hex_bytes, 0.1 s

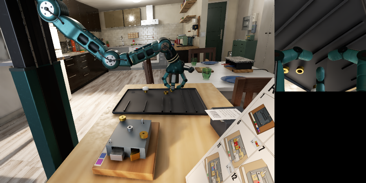R 176 280 805, -8 100 0, -97 -8 -24, 37, tips 0 -26 136, 23 13 136, -23 13 136. Base. Camera 1154, -2 33 95, 100 7 0

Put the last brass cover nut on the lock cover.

6D675982881380B761C04800800800800800800800800800800800800
